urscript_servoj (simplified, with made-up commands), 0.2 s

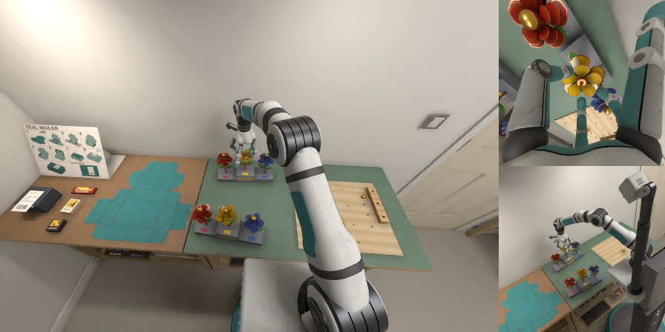R joints -22 51 65 0 64 109, 690 259 211, 0 0 -100, 6 -100 0, 53, tips 0 -35 146, 109 -35 133, 20 28 147, -21 28 147, -108 -35 134. Torso joints 802. Base. Camera 21 194 894, 64 4 -76, 7 -100 0
servoj([-0.3890, 0.8949, 1.1386, -0.0016, 1.1104, 1.9022])
rq_move(169)
set_thumb([0.000, -0.035, 0.146])
set_index([0.109, -0.035, 0.133])
set_middle([0.020, 0.028, 0.147])
set_ring([-0.021, 0.028, 0.147])
set_little([-0.108, -0.035, 0.134])
set_torso([0.802])
set_base([0.000, 0.000, 0.0000])

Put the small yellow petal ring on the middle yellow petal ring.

servoj([-0.3885, 0.8877, 1.1401, -0.0016, 1.1161, 1.9017])
rq_move(172)
set_thumb([0.000, -0.033, 0.147])
set_index([0.112, -0.036, 0.129])
set_middle([0.019, 0.027, 0.147])
set_ring([-0.020, 0.027, 0.147])
set_little([-0.111, -0.036, 0.130])
